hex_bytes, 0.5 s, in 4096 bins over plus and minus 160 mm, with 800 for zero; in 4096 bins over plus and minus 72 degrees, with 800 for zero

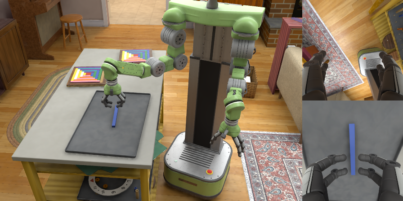R -224 969 1354, 0 100 0, 100 0 -1, 25, tips 18 -20 131, 18 20 130, -18 20 131, -18 -20 131. L 356 1015 1066, 0 100 0, -80 1 60, 126, tips 18 74 147, 18 -74 147, -18 -74 147, -18 74 147. Base. Camera 1848, -1 57 82, 100 2 0

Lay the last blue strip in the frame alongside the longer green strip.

87A7FDAB0800800800CDA800800800800800800800800800800800800800800800800800800000800800800800800800800800800800800800800800800
